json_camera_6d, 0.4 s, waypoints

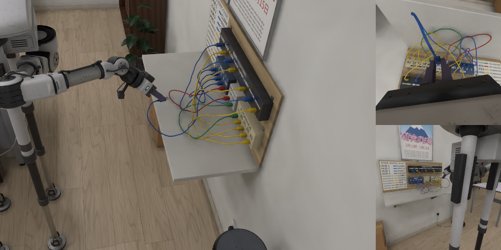R -107 -109 1523, 63 44 64, -48 -43 77, 14. Base. Camera 1988, 8 -72 -69
{"arm": {"position": [-0.107, -0.109, 1.523], "rotation": [-0.616, 0.785, 0.062, -0.476, -0.434, 0.765], "gripper": 0.014}, "base": [0.000, 0.000, 0.000]}

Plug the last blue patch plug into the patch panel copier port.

{"arm": {"position": [0.013, -0.178, 1.508], "rotation": [-0.742, 0.583, 0.331, -0.231, -0.685, 0.691], "gripper": 0.000}, "base": [0.000, 0.000, 0.000]}
